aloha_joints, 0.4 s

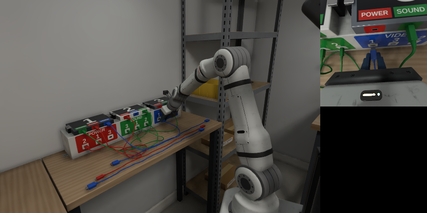R joints 36 17 109 26 20 -37, 571 -328 53, 57 -23 -79, -36 -93 1, 18. Torso joints 309. Camera 94 611 481, 44 -84 -31, -89 -45 -5
[0.625, 0.289, 1.899, 0.461, 0.341, -0.643, 0.16, 0.309]

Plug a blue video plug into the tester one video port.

[0.617, 0.310, 1.869, 0.423, 0.341, -0.606, 0.00, 0.309]
